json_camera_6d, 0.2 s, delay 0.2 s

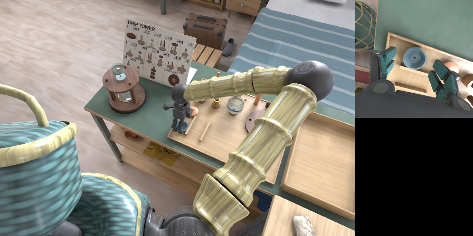R 22 24 1184, 3 55 84, 42 -76 49, 88. Camera 1065, -2 -55 -84
{"arm": {"position": [0.022, 0.024, 1.184], "rotation": [-0.905, -0.343, 0.251, 0.424, -0.765, 0.485], "gripper": 0.088}}

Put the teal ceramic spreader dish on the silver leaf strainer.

{"arm": {"position": [0.024, 0.034, 1.204], "rotation": [-0.905, -0.343, 0.252, 0.424, -0.764, 0.485], "gripper": 0.088}}
